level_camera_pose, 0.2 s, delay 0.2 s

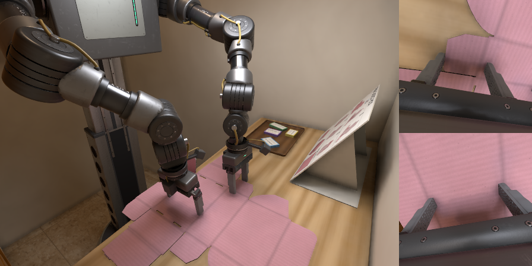R -61 471 495, 11 99 13, 78 0 -63, 110. L 114 472 568, 6 99 -12, -62 -6 -78, 71. Base. Camera 488, -1 45 90, 100 3 0
R485618374511599513578500437110 L529618392506599488438494422071 B500500500

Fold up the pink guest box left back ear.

R485621374511598514578500437110 L528617391505599487438493422070
